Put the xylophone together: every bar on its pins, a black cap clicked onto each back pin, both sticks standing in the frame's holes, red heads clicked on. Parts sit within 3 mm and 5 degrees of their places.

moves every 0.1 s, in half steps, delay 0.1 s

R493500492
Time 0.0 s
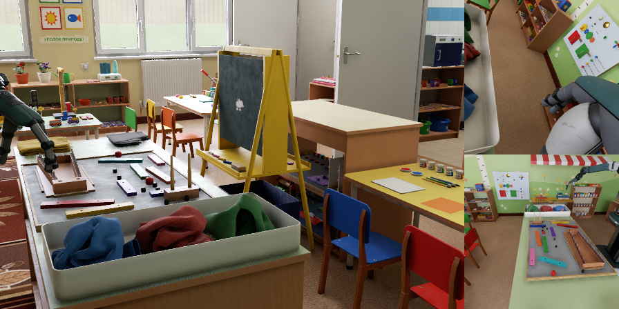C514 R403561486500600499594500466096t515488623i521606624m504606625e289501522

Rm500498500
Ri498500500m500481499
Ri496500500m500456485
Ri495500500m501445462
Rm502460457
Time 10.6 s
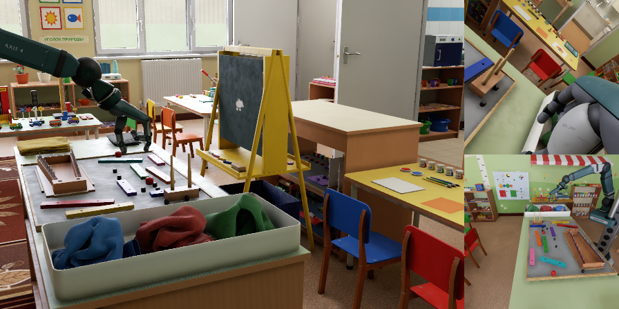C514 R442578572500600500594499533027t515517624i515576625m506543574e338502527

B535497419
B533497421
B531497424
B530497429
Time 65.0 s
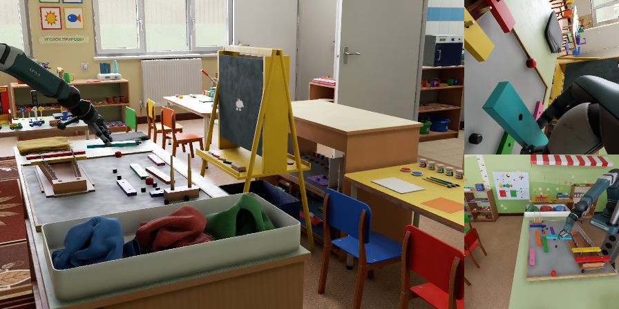C514 R381600704555583507488500599015t515525624i515566625m506544563e318515606

B500500579
B500500574
B500501568
B500501559
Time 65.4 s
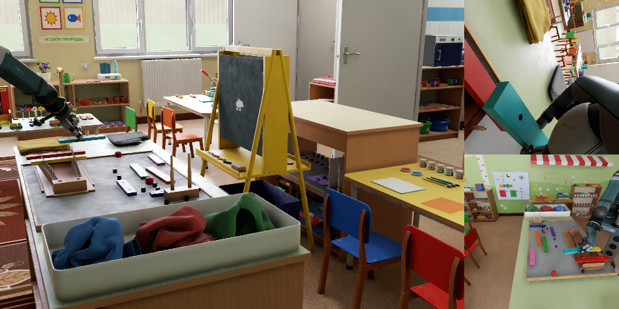C514 R350600723552583518468500595015t515525624i515566625m506544563e308515614

R486502504 B500501550
B500501540
B500501530
R484500505 B500501519
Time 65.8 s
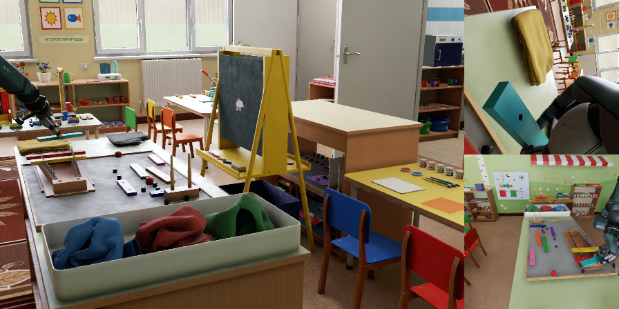C514 R330600731550583524456500590015t515525624i515566625m506544563e302514617

R486502504
hold
R485502502
hold
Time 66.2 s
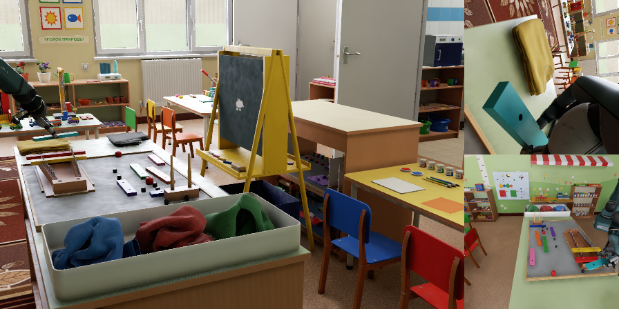C514 R328600731550583525455500589015t515525624i515566625m506544563e301515617

hold
hold
R497502474500504500500 B500500500
R508504442500508500500
R520504416500510500500
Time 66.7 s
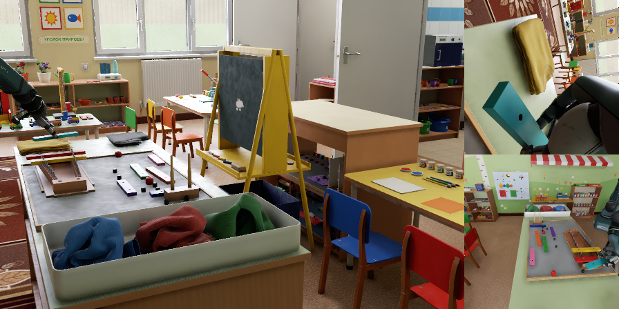C514 R330600728550583524457499590015t515525624i515566625m506544563e302511613

R524506407499512498500
R529506402499514498500
R530506401500514500500
R530506401498516501500
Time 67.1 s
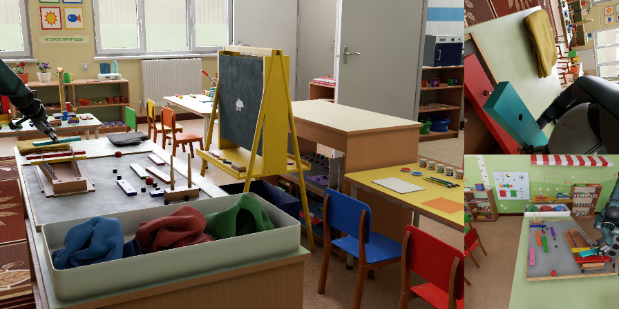C514 R338601708551583521464499593015t515525624i515566625m506544563e303503601

R531506403497516499500
R532506405497516499500
R529510411497516499500
R516520437498514501500
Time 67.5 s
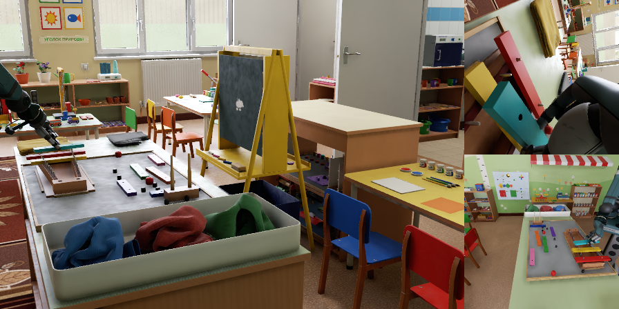C514 R347602687553583515474499597015t515525624i515566625m506544563e303498589

R506528466
R495522491499504498500
R489510502499502498500
hold
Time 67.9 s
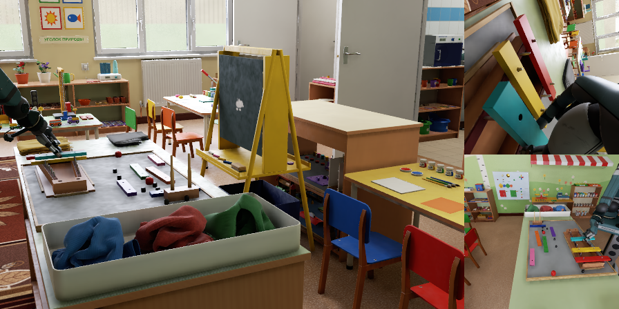C514 R350606679553584513479499598015t515525624i515566625m506544563e303498589

R485502506
hold
hold
R484504505502504499500
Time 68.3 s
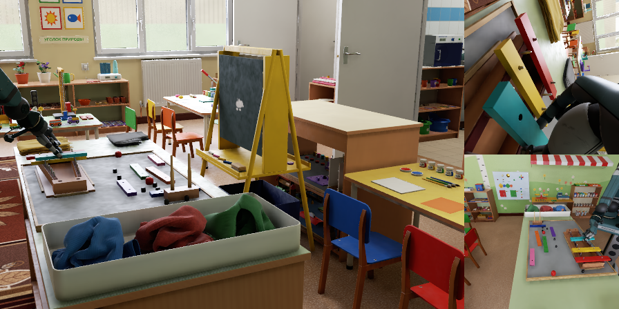C514 R350606679553584512479499598015t515525624i515566625m506544563e303498589

R483510503503504501500
R484516505503504501500
R483520507
R483524507
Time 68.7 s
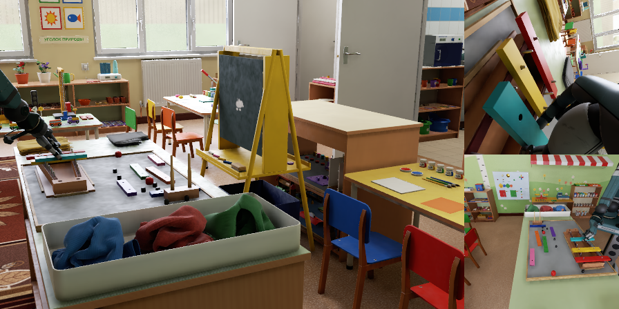C514 R350608679553584513481497598015t515525624i515566625m506544563e304499590

R483526507
R483524507
R483522507
hold
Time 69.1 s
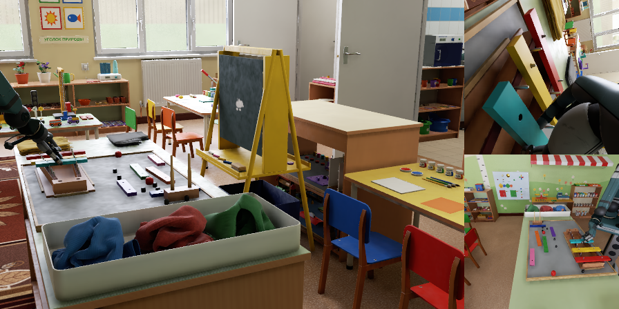C514 R350612679553584513481497598015t515525624i515566625m506544563e306500593

R483506507
hold
hold
R485502506t501510498i501491498
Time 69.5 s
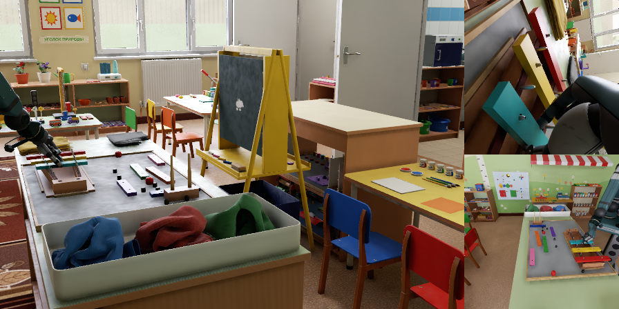C514 R350614679553584513480497598015t515525624i515566625m506544563e306501594

R485504506t500501500i500499500
Rt500498500i500502500
R483500507t500496500i500504500
R483478507t500496500
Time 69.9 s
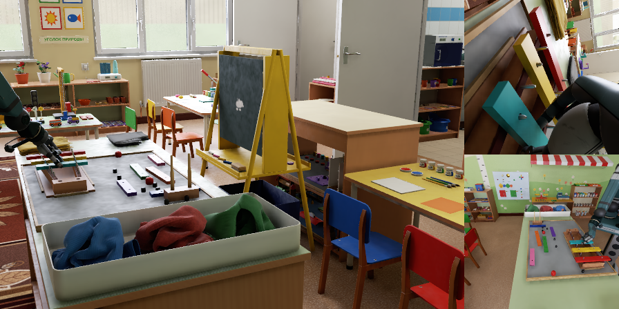C514 R350614679553584513481497598019t515522624i515568625m506544563e306501594

R483458507
R483452507t500499500i500502500m500499505
R483462507i500502500m500500506
R484480509t500501500m500500506
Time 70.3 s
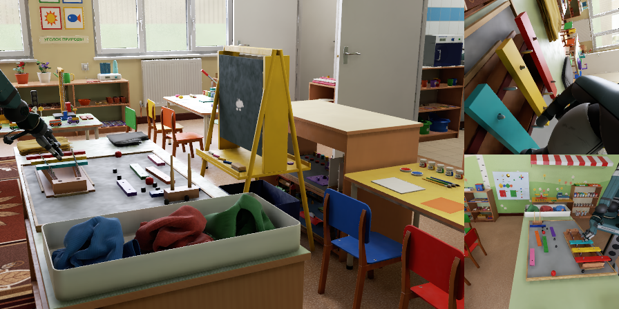C514 R350605679553584513480497598022t515520624i515572625m506544567e303498588

Rm500500506
R485502506m500500502
Rm500500502
Rm500500502
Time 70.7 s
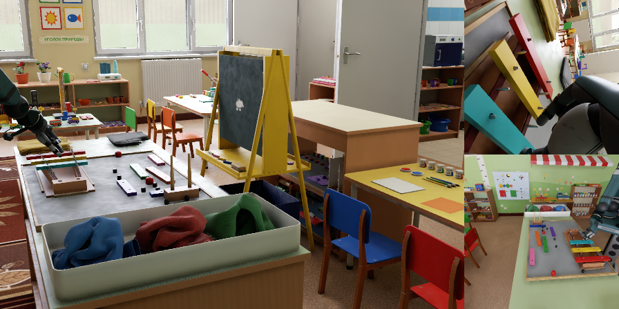C514 R350604679553584513481497598022t515521624i515573626m506544572e303498587

hold
R493496509501504502500m500500502
R511484510500512504500
R532484511502520511500
R554498513502528515500
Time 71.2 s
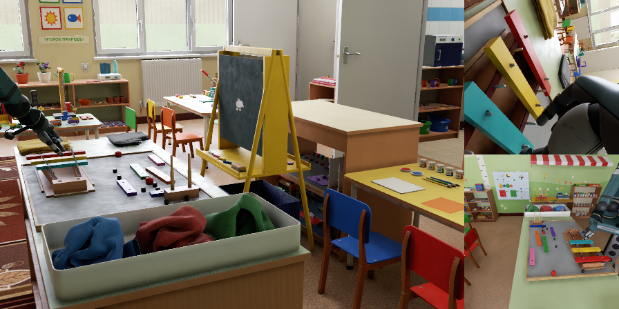C514 R354602679551585511485496599022t515521624i515573626m506543574e304498587

R565512513503532517500
R570514512504534519500
R572514511506536518500
R573514510506536518500
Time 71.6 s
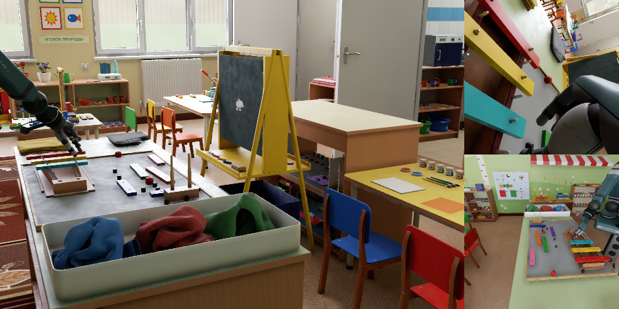C514 R369604680541591503508493599022t515521624i515573626m506543574e311501592

R576516511506534518500
R576516511505534516500
R578516510507534517500
R578516510507534517500
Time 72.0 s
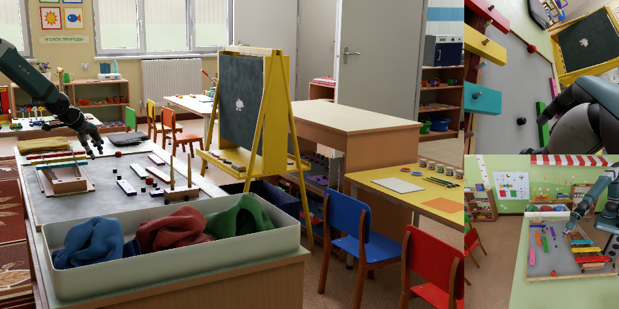C514 R386607680528596498532492594022t515521624i515573626m506543574e320507598

R579516509507534517500
R579518509507534517500
R581518508509534516500
R581518508508534514500
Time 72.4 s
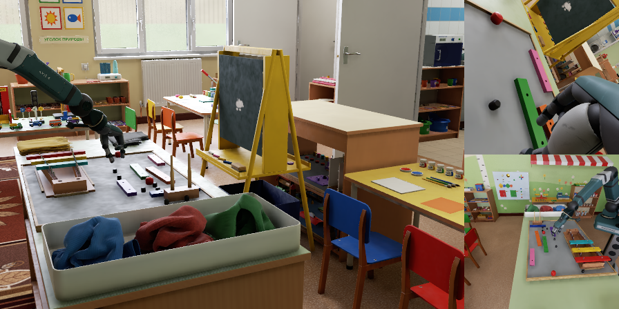C514 R404610681515599498555493583022t515521624i515573626m506543574e331514602

R583516507508534514500
R583516507509534516500
R584518509509534516500
R583518507510534513500
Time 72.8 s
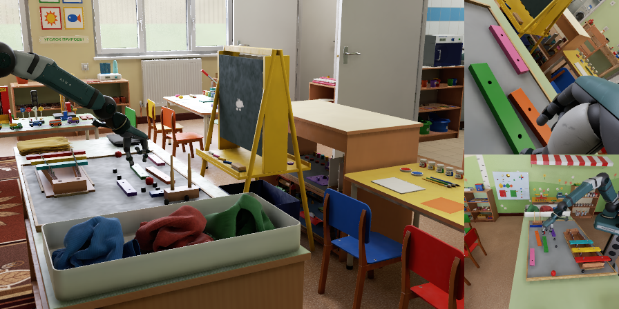C514 R422614681503600503574496567022t515521624i515573626m506543574e342525606

R573516506509530511500
R554512505507524508500
R533508504503514505500
R510504506
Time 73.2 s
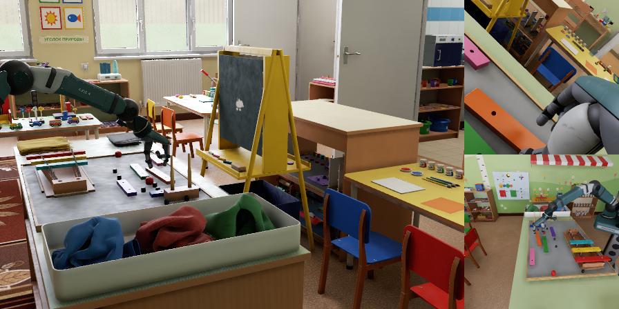C514 R437616681495599509585500552022t515521624i515573626m506543574e349536607

hold
hold
hold
hold
hold
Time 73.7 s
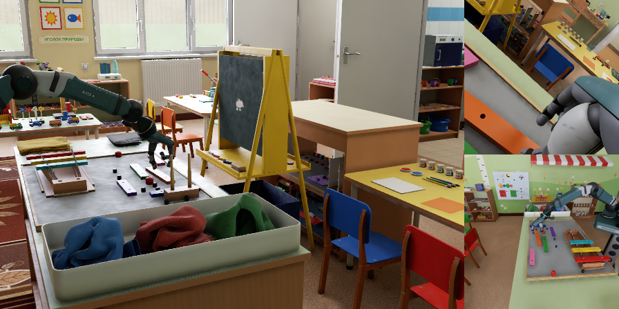C514 R438617681494599509586500552022t515521624i515573626m506543574e350536607

R487500510
R484500512
R482500513
R484500512
R484500512500502500500
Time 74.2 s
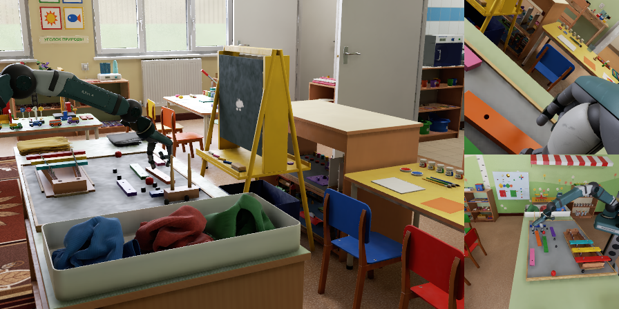C514 R437617682494599509586500552022t515521624i515573626m506543574e349536607

R482502513
hold
R489502509499500498500
hold
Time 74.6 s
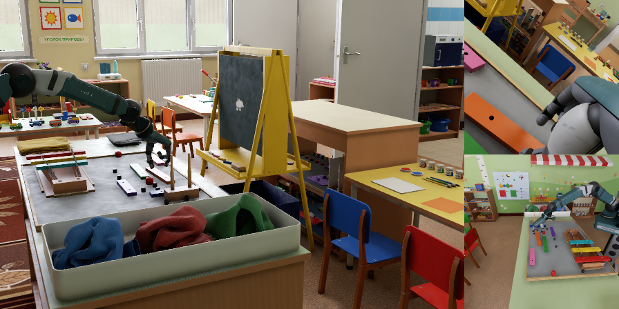C514 R436617683494599510586500552022t515521624i515573626m506543574e349535608

R491500508
R491504508t500499500i500501500
R492522510
R492538510
R492542510
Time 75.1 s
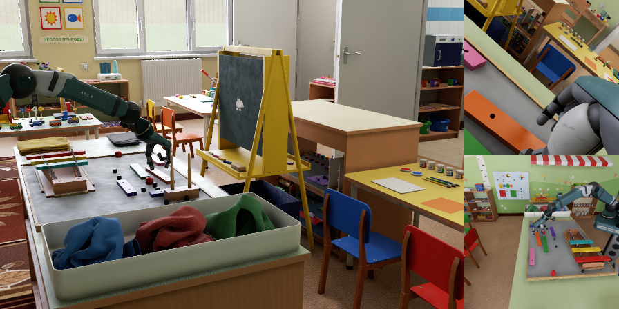C514 R436620683494599509586500552023t515520624i515574626m506543574e349537608

R491534508
R491518508
R491506508
hold
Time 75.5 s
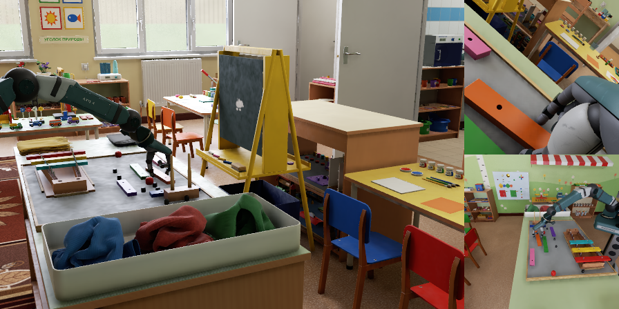C514 R436625683494599510586500552023t515520624i515574626m506543574e350539609

hold
Rt500505500i500494500
hold
Rt500505500i500494500
Rt500504500i500494500
Rt500504500i500496500
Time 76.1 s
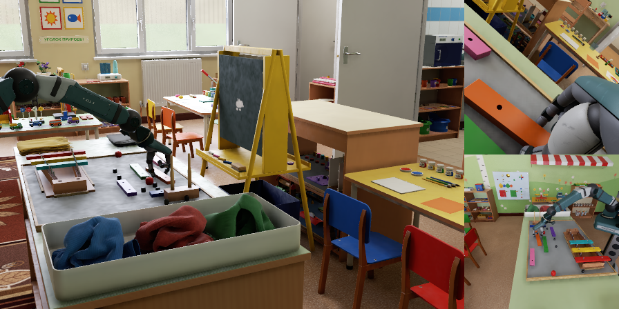C514 R436625683494599510586500552016t515525624i515568626m506543574e350539609

Rt501504499i501494498
Rt501512497i502487496m500500497
Rt502519494i503481493
Ri503482494m500500497
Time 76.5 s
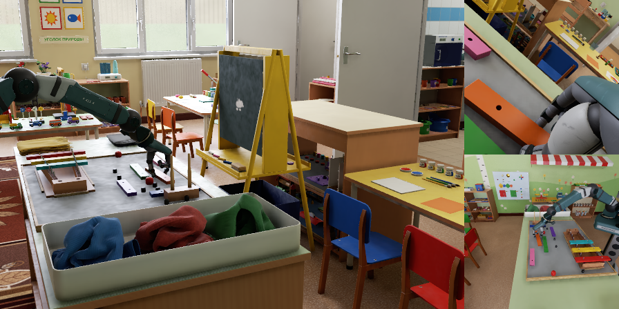C514 R436625683494599509586500552014t515526624i515566625m507544572e350539609

Rt502520494i503481494m500500497
Rm500500497
Rm500500497
Rm500500497
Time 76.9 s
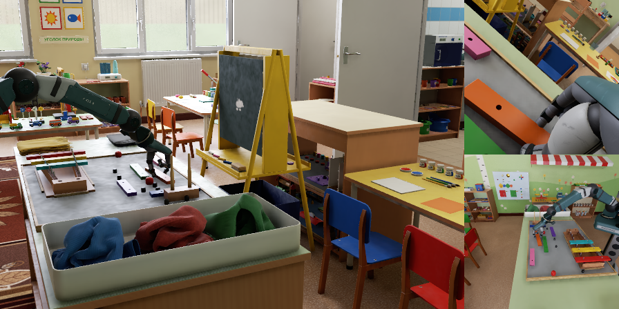C514 R436625683494599509586500552013t515527624i515566625m507544569e350539609

R491494508
R491470508m500500497
R487448501498498497500
R471444478494488490500
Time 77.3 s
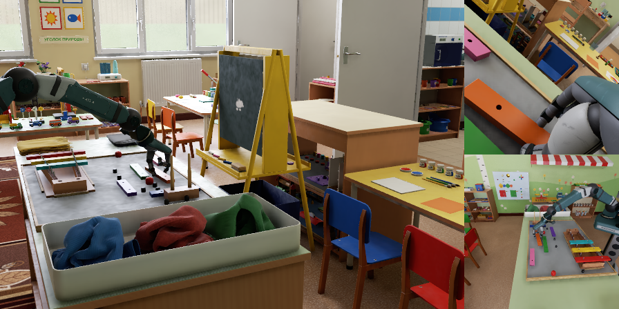C514 R436621683494599510585500552013t515527624i515566625m507544565e349536608

R454460453489480481500m500501498
R447472441487476478500
R446480439484474477500
R446484439482474478500
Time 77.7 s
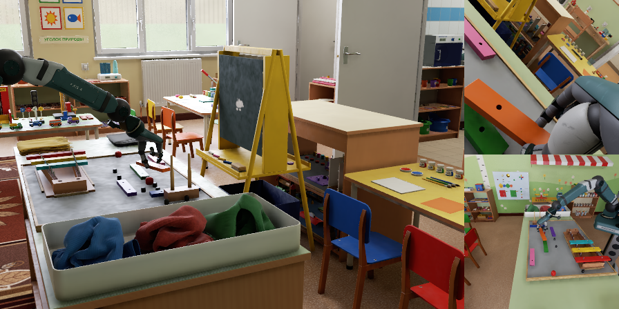C514 R429613672506600503577493564013t515527624i515566625m507545563e341520600

R446486439482476478500
R445484437482476478500
R444484440482476478500
R444484440482478478500
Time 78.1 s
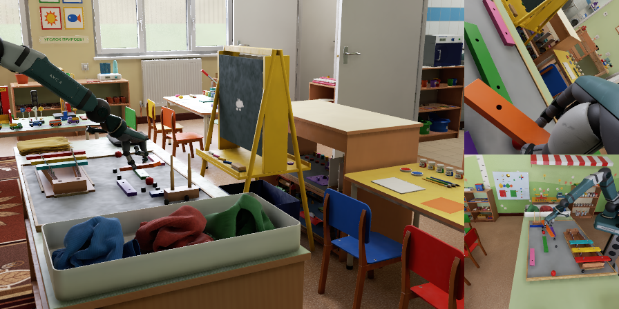C514 R420609657523597494562490578014t515527624i515566625m507545563e331509591

R446486439482478478500
R445486437481478476500
R446486439480478477500
R446486439480480477500
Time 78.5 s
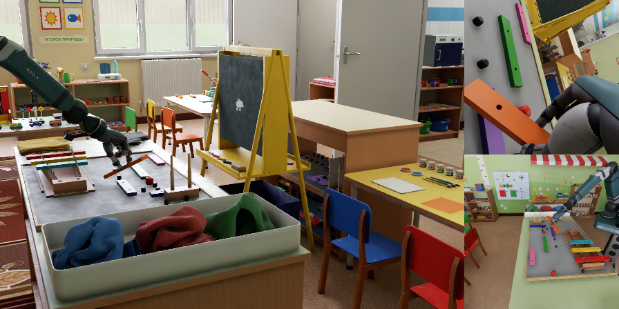C514 R411606642540591488547491588013t515527624i515566625m507545563e321501582

R445486437480480477500
R445486437479482475500
R450492441480484477500
R462516459484488484500
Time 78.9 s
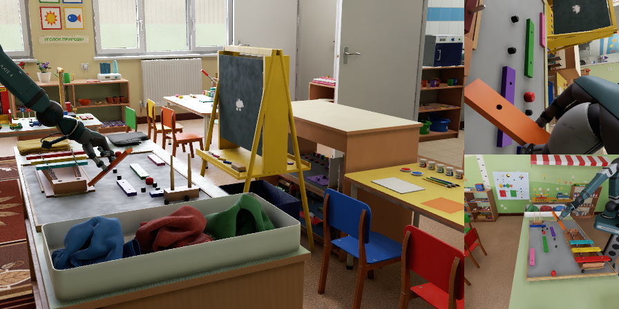C514 R402602628557581483533496594013t515527624i515566625m507545563e310496573

R481540479490494492500
R505552493495502496500
R520550495497506499500
R524550498498508501500
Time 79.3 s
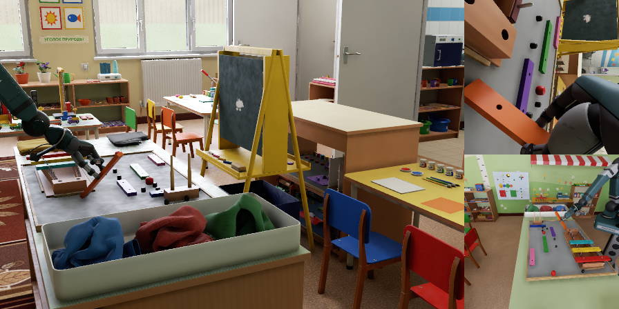C514 R401609621562576481530500595013t515527624i515566625m507545563e316498576

R521552500
R517550502499506498500
R511546503
R503540505
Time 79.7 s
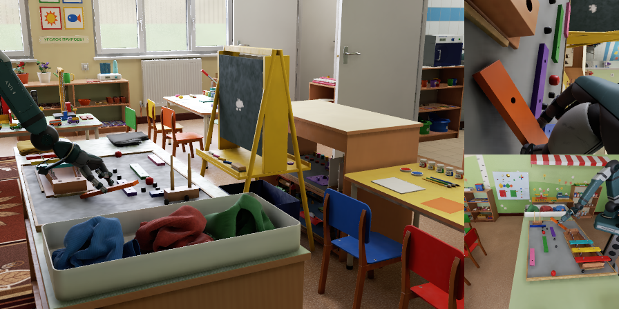C514 R407619619561576478533500594014t515527624i515566625m507545563e326502580

R500532507
R498520508
hold
hold
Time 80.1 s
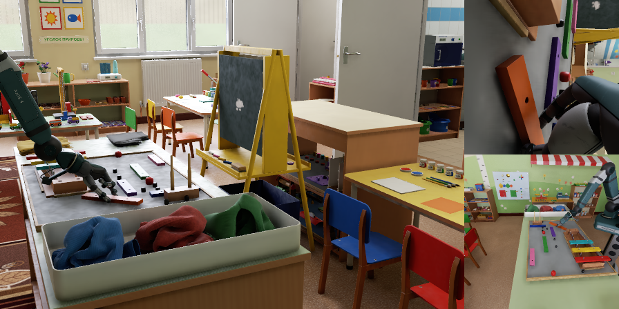C514 R408625619561576478534501594014t515527624i515566625m507545563e329505582

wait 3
R494500510
hold
hold
R494496510
R494472510
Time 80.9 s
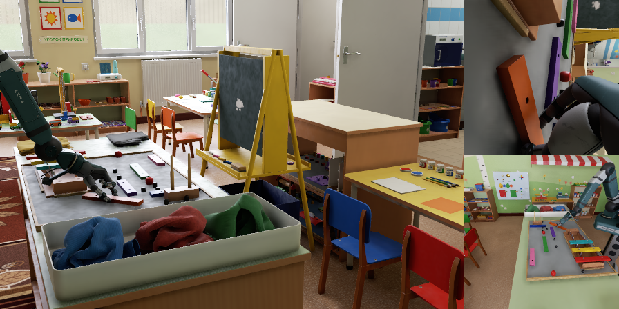C514 R408625619561576478534500594014t515527624i515566625m507545563e329505582

R491442512
R477420525500496500500
R463418545500492500500
R444440570500484500500
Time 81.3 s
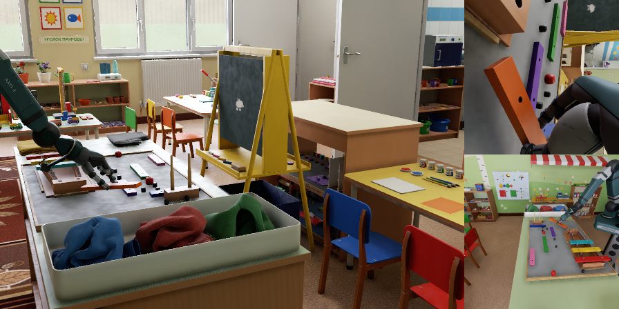C514 R405611622562576480531500595014t515527624i515566625m507545563e318499577

R428466586499478498500
R419484596499476498500
R415490601500474500500
R414494603500474500500
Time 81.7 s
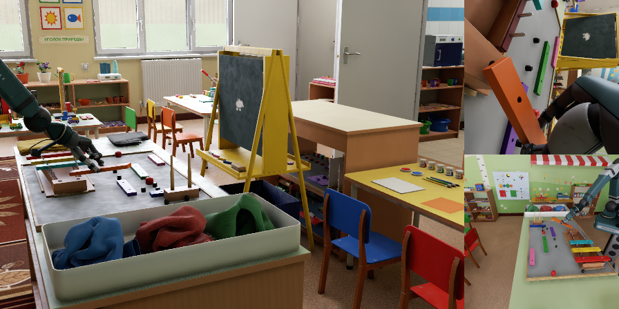C514 R392605638564576490515500599014t515527624i515566625m507545563e310496577

R412494603500474500500
R410494604500474500500
R410494604500474500500
R410494604500474500500
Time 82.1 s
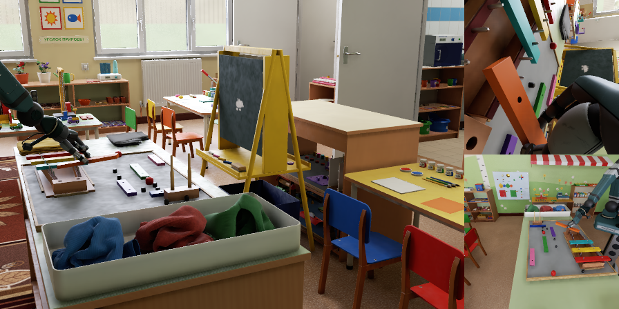C514 R378603657565576502496500600013t515527624i515566625m507545563e307497581

R407494603500476500500
R406494601500476500500
R406494601500476500500
R406494601500478500500
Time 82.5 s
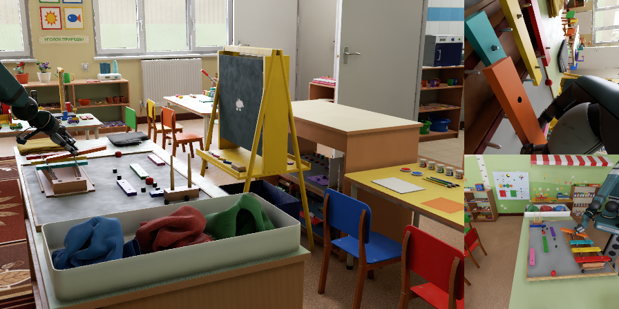C514 R364601675564576513479501598013t515527624i515566625m507545563e305498586

R405494602500478500500
R404494600500480500500
R405496599502480499500
R408502596502482499500
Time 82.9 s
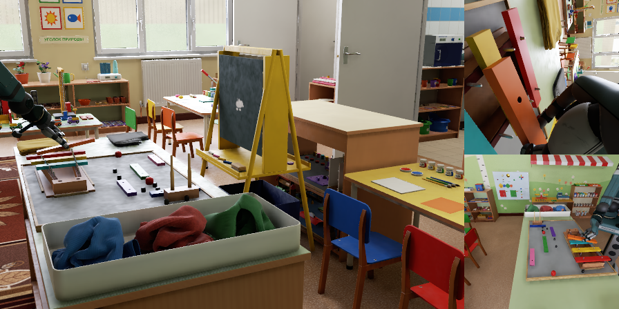C514 R349600694561576523465501594013t515527624i515566625m507545563e304500594

R412514586500484500500
R433532560500490500500
R459542529
R476532510
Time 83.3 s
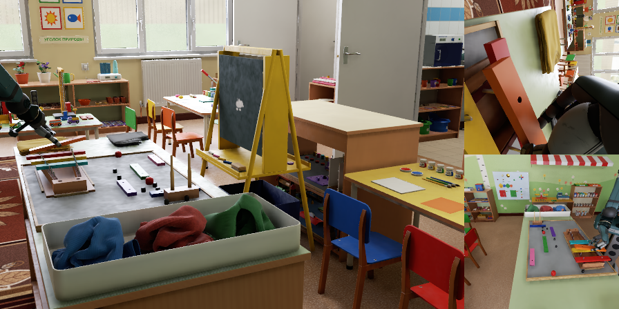C514 R339604706558576527457500590013t515527624i515566625m507545563e303504603

R480514505501500497500
R481504507
R482502506
hold
hold
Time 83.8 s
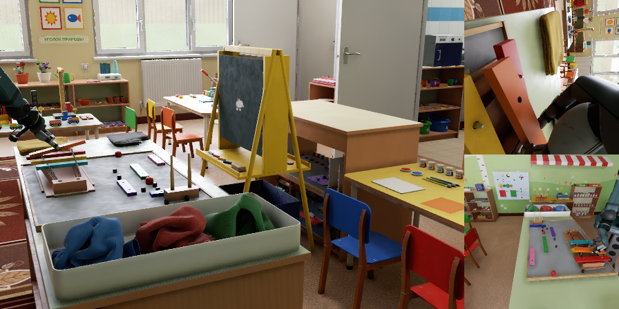C514 R338606706559576528456500590013t515527624i515566625m507545563e303505604

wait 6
R480502502
R478502501500500500500
R476502502
hold
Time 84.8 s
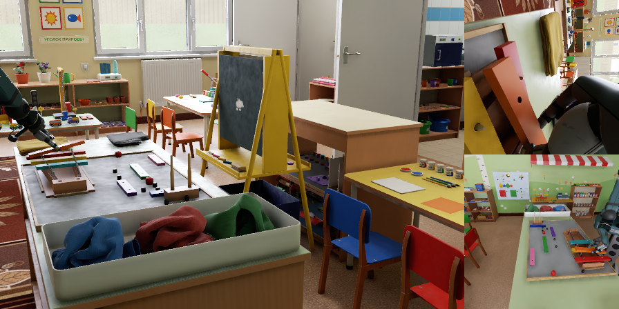C514 R338606705558576529456500590013t515527624i515566625m507545563e303505603

hold
hold
R484504505494502501500
R485504506490502503500
R486504508489504504500
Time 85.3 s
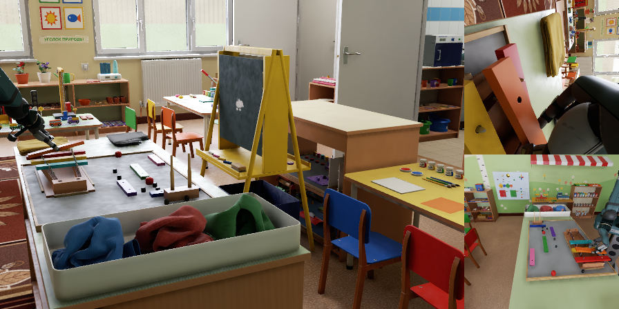C514 R338607705557578526456502590013t515527624i515566625m507545563e303505604

R486504508489504504500
R483504507489502504500
R483504507490502503500
R483510507494502501500
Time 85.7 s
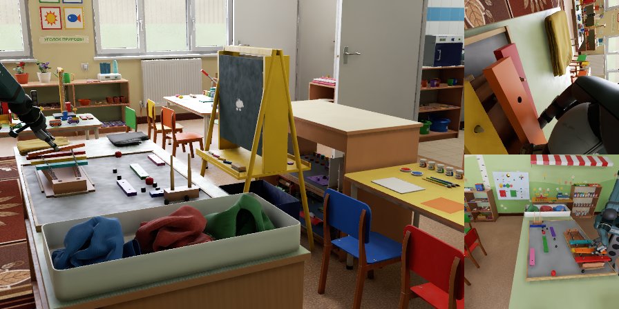C514 R338607706555581519458507590013t515527624i515566625m507545563e303506605

R484518505
R484520505
R484518505
hold
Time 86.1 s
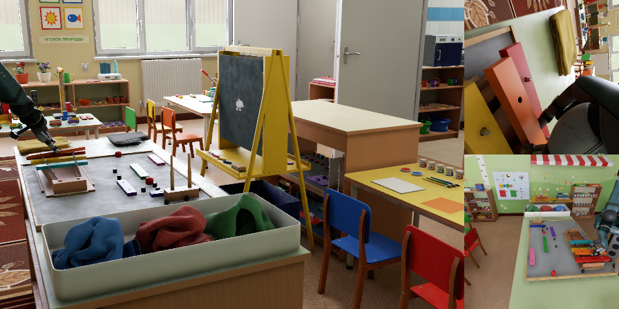C514 R338610706554582518458508590013t515527624i515566625m507545563e304507607

hold
hold
R484504505t501515496i502486496
Rt500505499i500495499
